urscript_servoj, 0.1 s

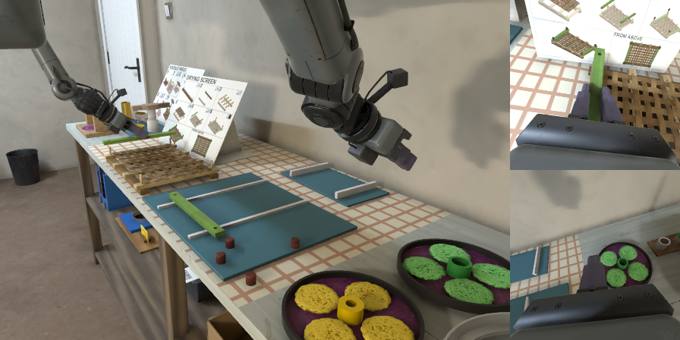R joints 89 69 -124 106 -3 -37 -74, 599 -395 210, 82 -7 -57, -8 -100 0, 0. L joints 41 90 -110 103 32 -15 -95, 376 543 85, 78 5 -62, 7 -100 0, 23. Torso joints 513. Base. Camera 50 -813 418, 48 81 -33, 86 -50 0
servoj([1.5485, 1.2045, -2.1559, 1.8566, -0.0589, -0.6536, -1.2923]) # right
rq_move(255) # right
servoj([0.7103, 1.5648, -1.9237, 1.8055, 0.5654, -0.2591, -1.6589]) # left
rq_move(193) # left
set_torso([0.513])
set_base([0.000, 0.000, 0.0000])

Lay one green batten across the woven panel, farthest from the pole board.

servoj([0.7076, 1.5579, -1.9253, 1.7989, 0.5700, -0.2591, -1.6589]) # left
rq_move(255) # left
set_base([0.000, 0.000, -0.0002])
